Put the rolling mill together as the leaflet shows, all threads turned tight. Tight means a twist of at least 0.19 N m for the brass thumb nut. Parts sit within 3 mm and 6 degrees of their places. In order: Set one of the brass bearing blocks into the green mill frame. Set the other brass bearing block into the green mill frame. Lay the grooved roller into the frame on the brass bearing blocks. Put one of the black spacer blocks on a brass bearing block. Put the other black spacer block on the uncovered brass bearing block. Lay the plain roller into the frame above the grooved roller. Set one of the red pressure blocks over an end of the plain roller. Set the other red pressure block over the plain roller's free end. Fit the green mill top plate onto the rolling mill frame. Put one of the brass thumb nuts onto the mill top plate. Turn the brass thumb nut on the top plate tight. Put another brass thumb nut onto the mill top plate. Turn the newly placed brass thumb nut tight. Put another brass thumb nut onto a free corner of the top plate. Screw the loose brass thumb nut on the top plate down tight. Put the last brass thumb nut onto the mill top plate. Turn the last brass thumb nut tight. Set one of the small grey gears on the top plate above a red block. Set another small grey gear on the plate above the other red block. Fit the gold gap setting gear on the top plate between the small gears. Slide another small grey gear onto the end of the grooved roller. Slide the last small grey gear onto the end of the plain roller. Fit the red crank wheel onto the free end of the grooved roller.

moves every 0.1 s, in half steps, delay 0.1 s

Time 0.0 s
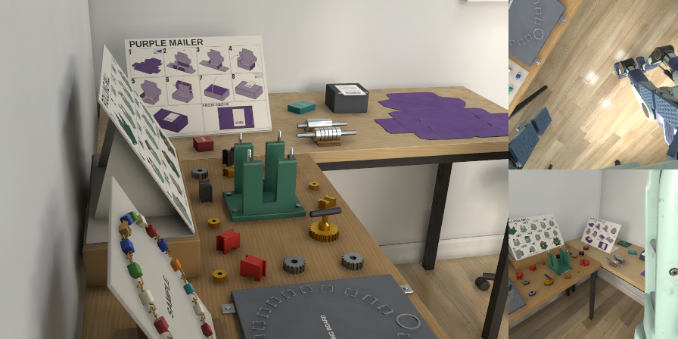C524 R627574465500600500542500591138e689485525

hold
B502500500
B509498500
B518497500
B528495500
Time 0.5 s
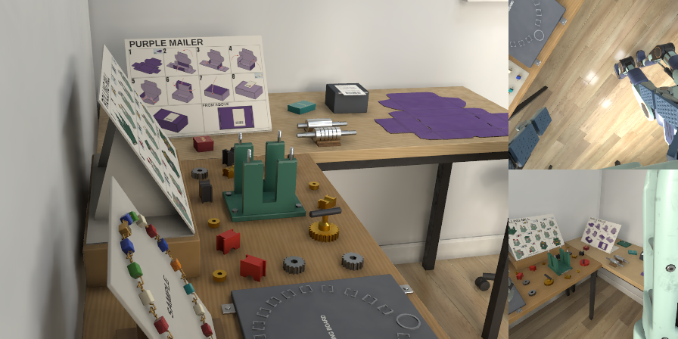C524 R625574466500600500542500591138e688485526

B536494500
B543493501
B550492501
B556490501
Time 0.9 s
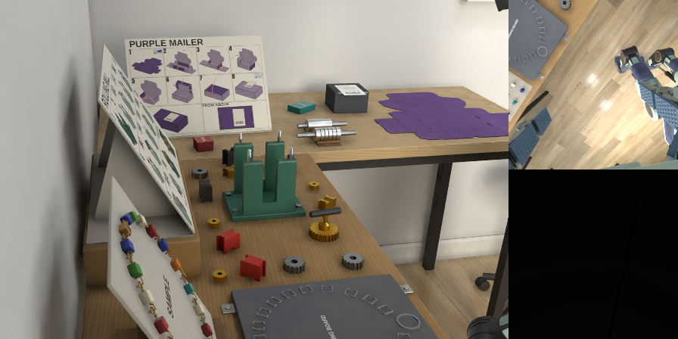C524 R612574476500600500542500591138e676485534

B560490500
B565489500
B568489500
B568488501
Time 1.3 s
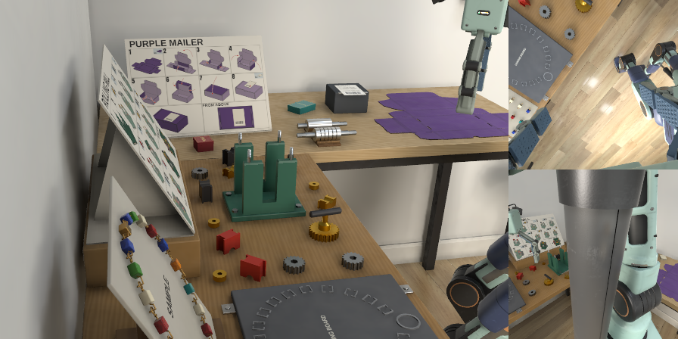C524 R589574491500600500542500591138e654485549

B566489501
B566489501
B564489500
B560490500
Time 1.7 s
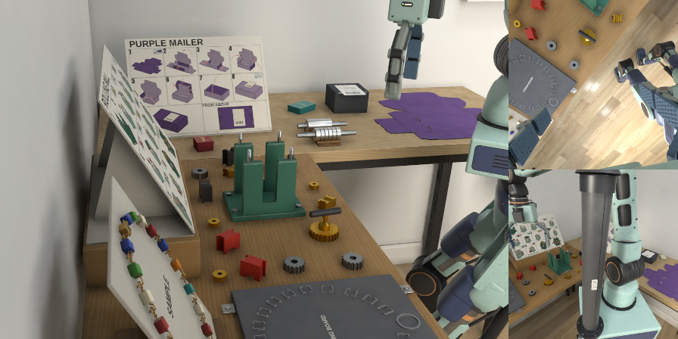C524 R564574508500600500542500591138e629485566

B555491501
B548492501
B543492500
B535494500
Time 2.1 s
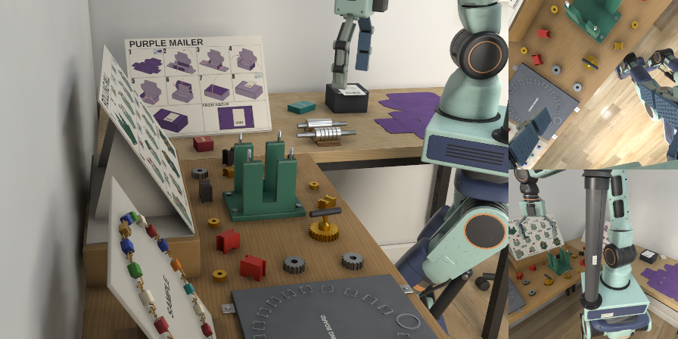C524 R544574521501600500541500591138e608485580

B527495500
B518497500
B508499500
hold
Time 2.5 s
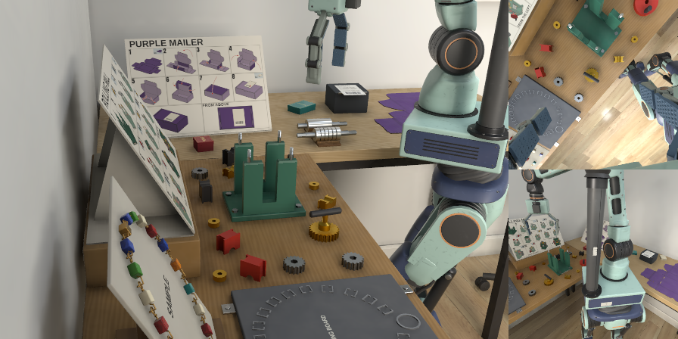C524 R535574528501600499541500591138e598485588

hold
hold
hold
R486496519500494500460
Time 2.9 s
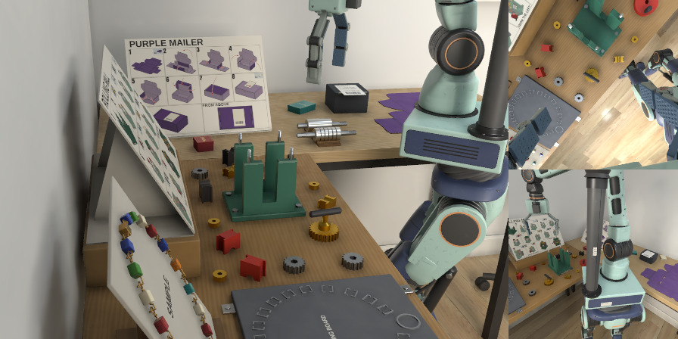C524 R536574527500600500541500591138e598485588

R473494539500486500460
R458504560500478500460
R448516573500472500460
R445530577500470500460
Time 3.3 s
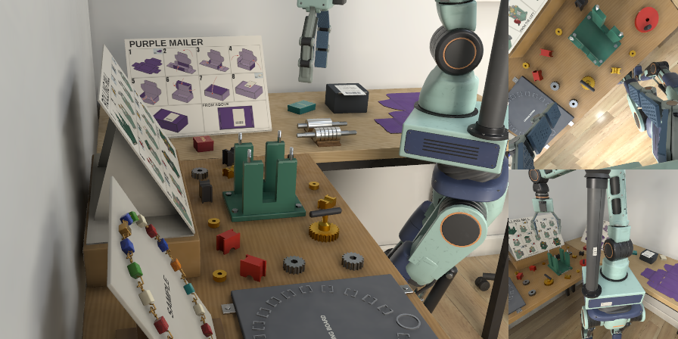C524 R528574537500600500529500596106e598485589

R447542576500470500460
R449552575500470500460
R450556572503470501472
R452560567503470501500
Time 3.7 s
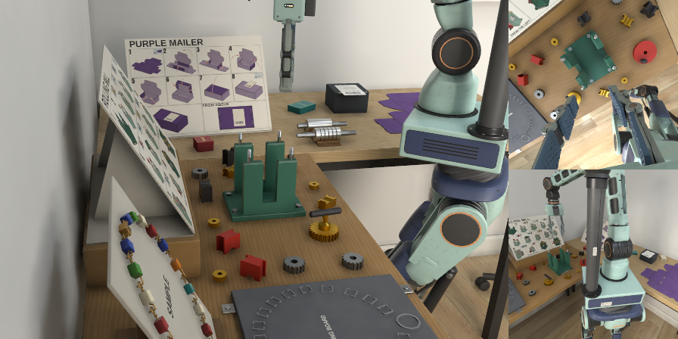C524 R517584554501600499506501600048e591487594

R453564565501470502500
R455570564501470502500
R456572561501470502500
R457576559500470500500e446532542
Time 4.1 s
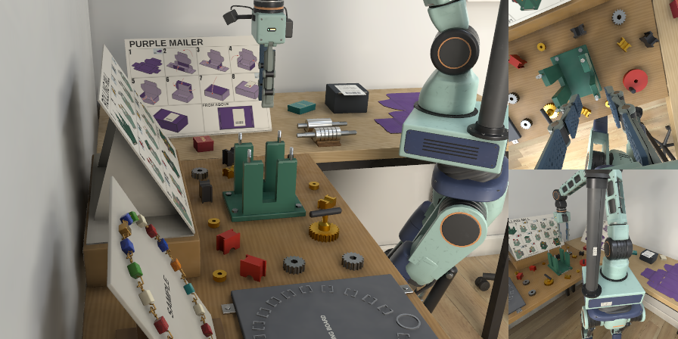C524 R506599568501600500483500599042e581491600

R459576558500470500500
R460578555501470502500
R463578552501470502500
R465584551501470502500
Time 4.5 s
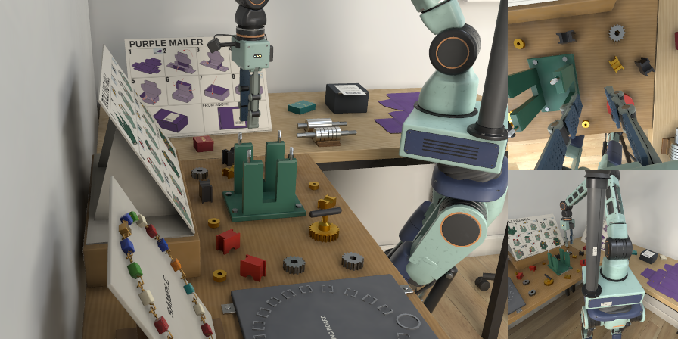C524 R497616581501600500461500592042e569499608

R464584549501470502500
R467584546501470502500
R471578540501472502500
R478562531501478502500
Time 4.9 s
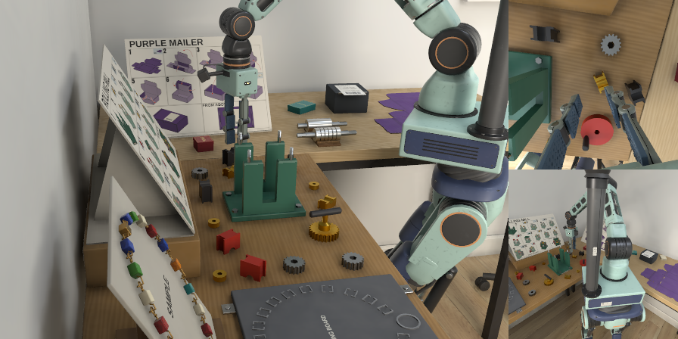C524 R490635591501600500441501581042e557510616

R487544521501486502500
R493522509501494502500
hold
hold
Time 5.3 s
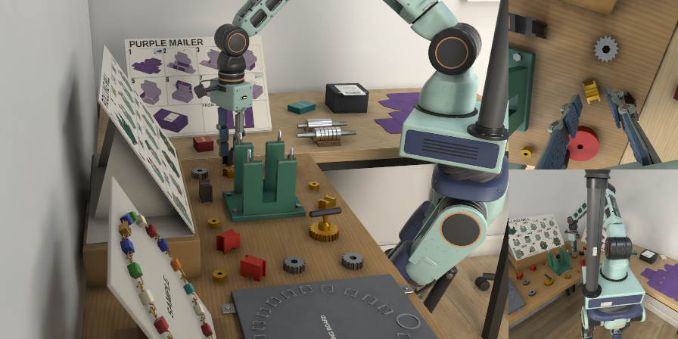C524 R487643595500600500434500575042e552517619

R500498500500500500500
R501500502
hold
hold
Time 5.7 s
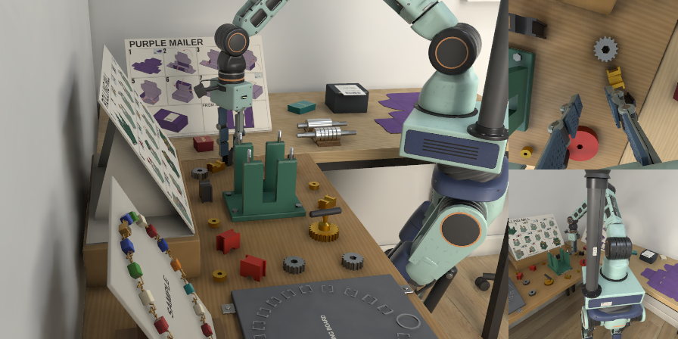C524 R487643595500600500434500575042e552517619

hold
R490492506500498500500
R477486514500496500500
R468492522500496500500
R463502526500496500500
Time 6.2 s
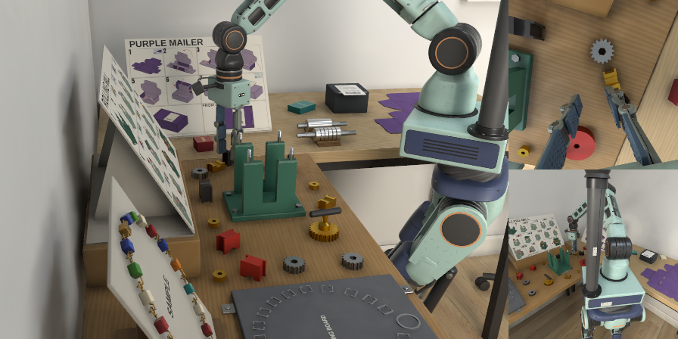C524 R485641597500600500433500574042e552518620

R464506523498496501500e486528519
R476506516e489522515
R487502510501498502500
hold
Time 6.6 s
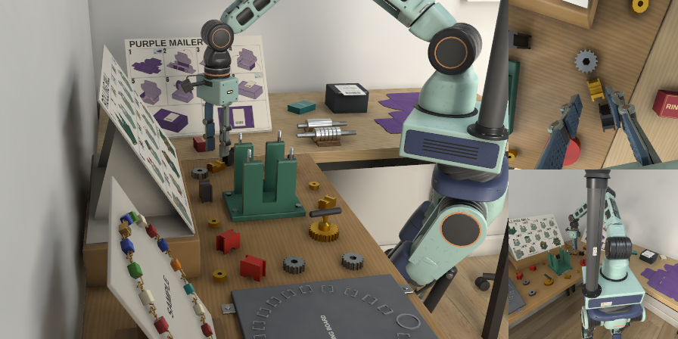C524 R478642602500600499431501572042e549523623

R500500500
hold
R500502500
R500514500
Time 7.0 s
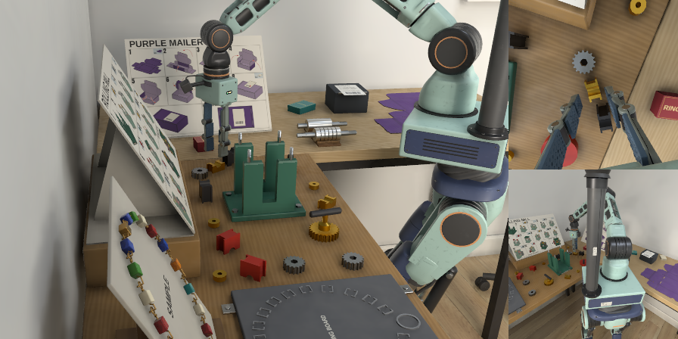C524 R478642602500600500430500572042e549523623

R500532500
R500542500
R499542498
R500536500
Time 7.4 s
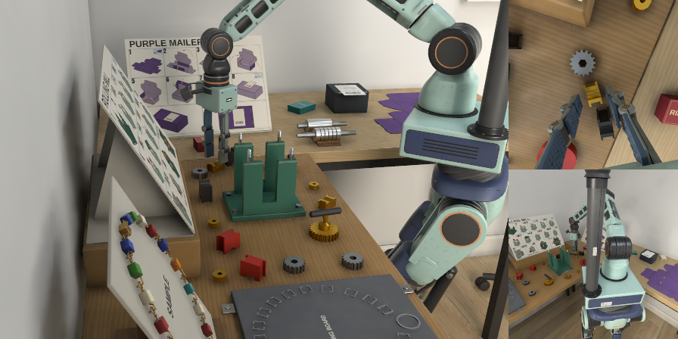C524 R478648602500600500430500572042e547526623

R500526500
R500512500
R500502500500500500500
R500500500
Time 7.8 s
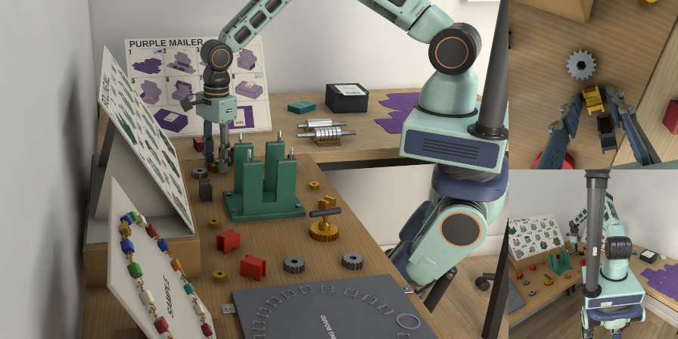C524 R478654602500600500430500572042e545529623

R500500500500500500460
R500500500500500500460
R500500500500500500460
R500500500500500500465
hold
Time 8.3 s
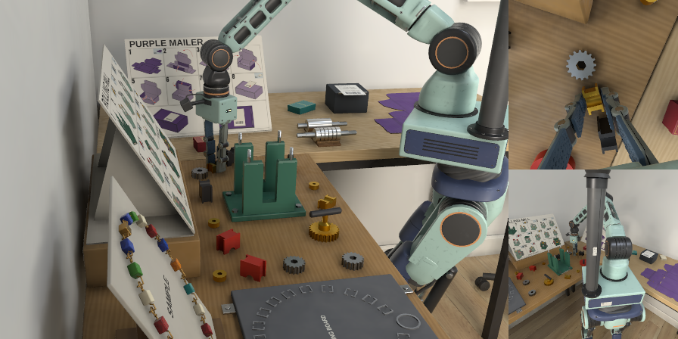C524 R478654602500600500430500572023e544529623

hold
hold
hold
hold
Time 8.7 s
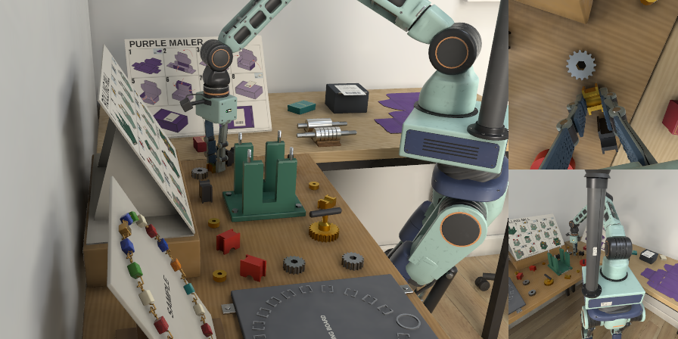C524 R478654602500600500430500572023e544529623

hold
R503478497500504500500
R507454491500508500500
R516430476500516500500
R528422463499522498500
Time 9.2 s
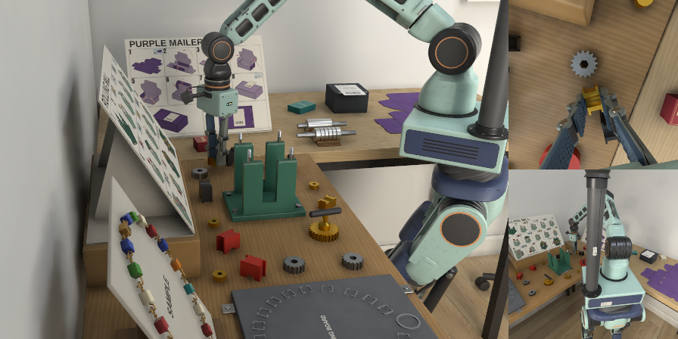C524 R479648600500600500434500575023e546526622

R535416453500524500500
R538420450500524500500
R542422444499526498500e544446469
R544426439499526498500e544450469
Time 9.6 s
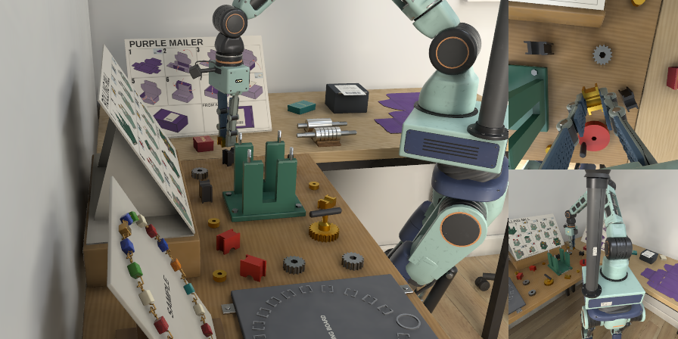C524 R486630590499600500449500586023e555512616

R544430439499526498500
R547434435499526498500
R550448432500524500500
R551464434500522500500
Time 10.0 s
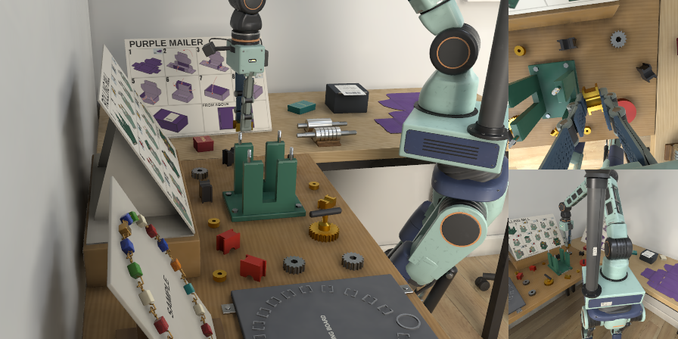C524 R498614574499600500469500595023e568499606

R540486445499518498500
R527504461499514498500
R512508482
hold
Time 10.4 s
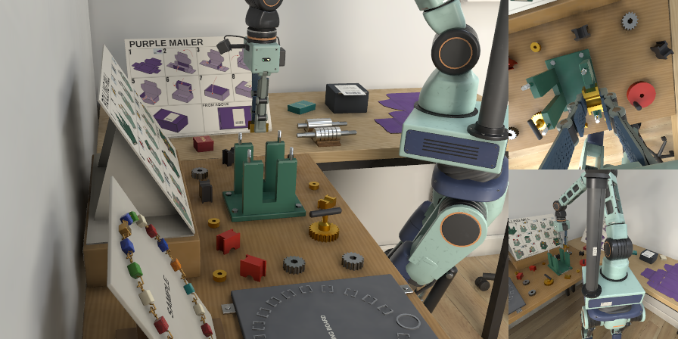C524 R504613566500600500479500598023e571496601

hold
hold
R500510500
R502520499
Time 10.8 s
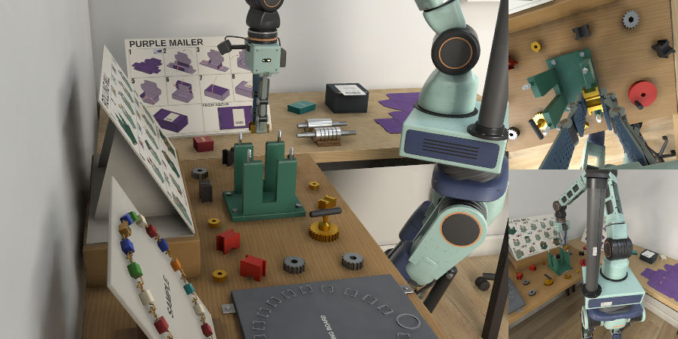C524 R504613566500600500479500598023e571496601

R504524498
R504522498
R501520497
R499518498
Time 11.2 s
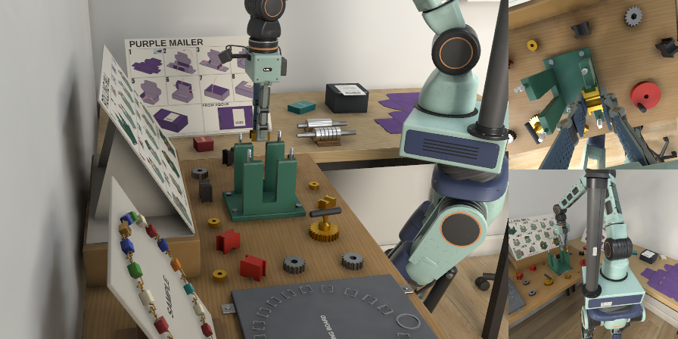C524 R505619565500600500478500598023e569498601

R500516500
R501520502
R501530502
R500540500
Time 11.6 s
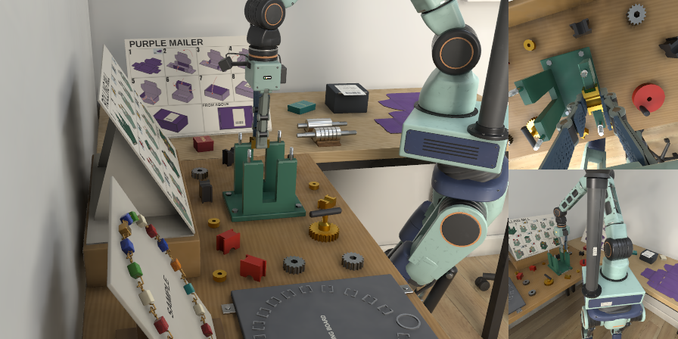C524 R505623565500600500478500598023e567499601

R499546498
R500546500
R500546500500500500500
R500548500
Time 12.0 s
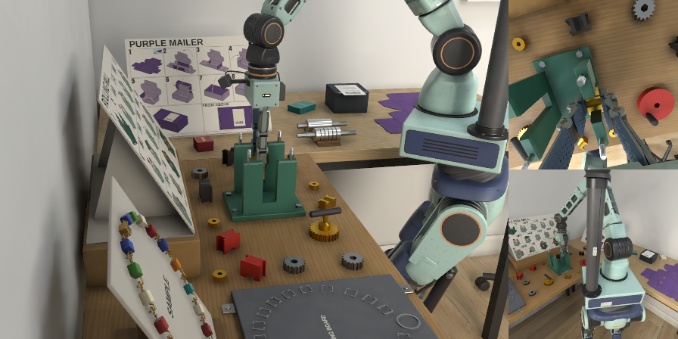C524 R505633565500600500478500598023e562503600

R500544500
R500538500
R500528500
R500518500
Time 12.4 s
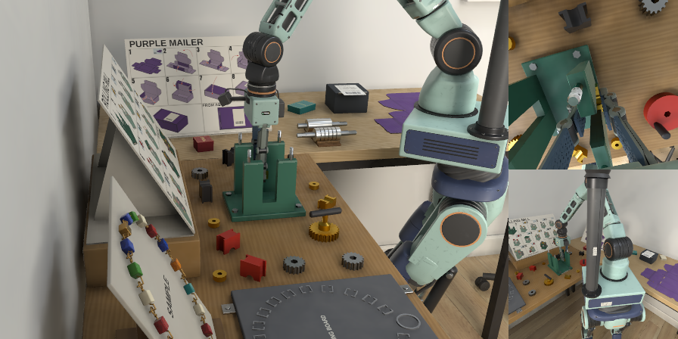C524 R505642565500600500478500598023e556507599

R500508500
hold
hold
R500500500500500500510
hold
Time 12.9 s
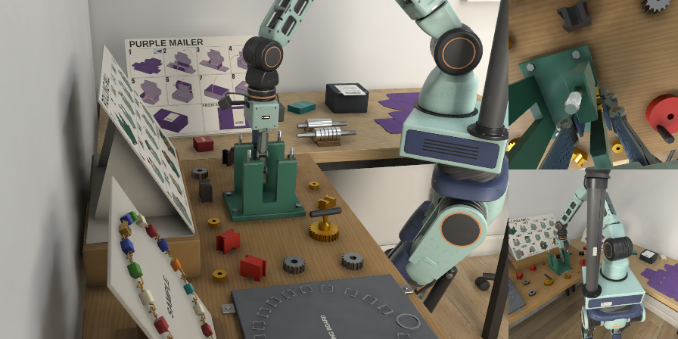C524 R505644565500600500478500598023e555508599

hold
hold
hold
hold
R500476500e511492511
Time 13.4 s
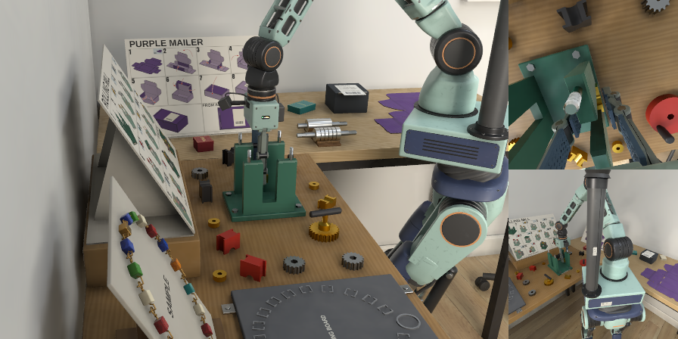C524 R505644565500600500478500598033e555508599

R500448500
R501422502
R502406499
R506396498499496498500
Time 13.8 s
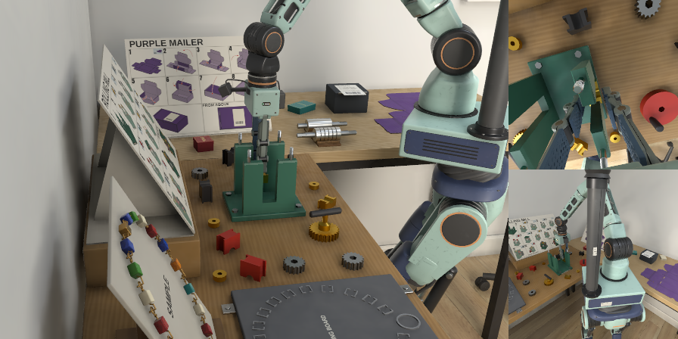C524 R505634565500600500478500598033e560504601

R516400496501490497500
R542412487502480499500
R573436479500472500500
R593468475499470498500
